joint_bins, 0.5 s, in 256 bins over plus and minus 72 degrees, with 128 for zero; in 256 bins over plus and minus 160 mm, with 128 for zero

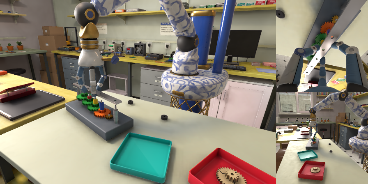R joints 11 41 -10 81 8 59 -13, 577 -160 121, 0 0 -100, 99 -16 0, 41, tips 0 -15 147, 30 19 147, -29 20 148. Torso joints 567. Camera 945 296 327, -77 -53 -36, -57 82 1

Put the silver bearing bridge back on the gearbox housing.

128 129 128 129 128 126 129 48 128 128 128 128 128 128 128 128 128 128
